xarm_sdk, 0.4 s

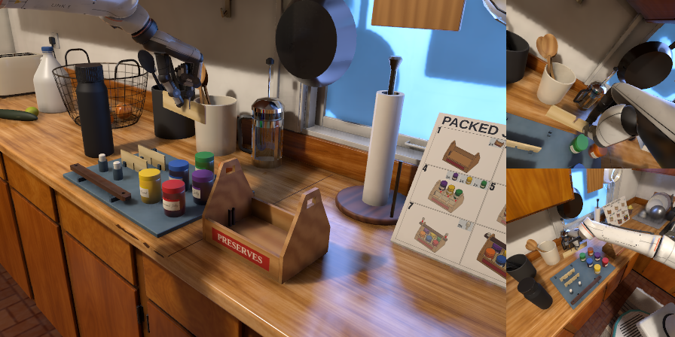R 728 373 233, 10 2 -99, 99 13 10, 0, tips 22 58 176, 24 76 178, 9 63 89, -14 60 80, -31 59 72. Base. Camera 392 -695 495, 42 82 -38, 89 -45 2
arm.set_servo_cartesian([727.7, 373.3, 232.6, 174.1, -0.5, 97.4])
arm.set_gripper_position(0)
arm.move_thumb(21.7, 58.2, 175.6)
arm.move_index(23.9, 76.0, 177.7)
arm.move_middle(9.2, 63.1, 89.1)
arm.move_ring(-14.1, 60.0, 79.9)
arm.move_little(-31.1, 59.4, 72.3)
base.move(0.0, 0.0, 0.0)

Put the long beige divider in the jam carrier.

arm.set_servo_cartesian([737.2, 272.1, 234.5, 174.3, -0.1, 91.8])
arm.move_thumb(26.6, 94.1, 158.6)
arm.move_index(30.2, 40.5, 158.9)
arm.move_middle(9.2, 64.0, 89.3)
arm.move_ring(-15.1, 61.8, 79.1)
arm.move_little(-30.6, 59.4, 72.1)
base.move(0.0, 0.2, 0.0)
